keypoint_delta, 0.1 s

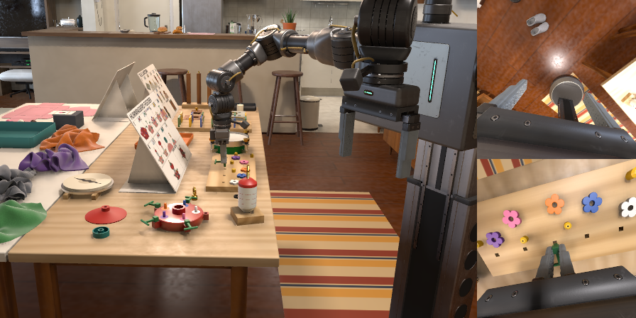R -45 538 1662, 5 100 0, -1 0 -100, 12. L 216 228 717, 0 100 0, -52 0 85, 110. Base. Camera 597, 0 31 95, 100 -2 0

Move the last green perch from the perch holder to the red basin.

R497473477496500491503500516 L500500500 B500500500
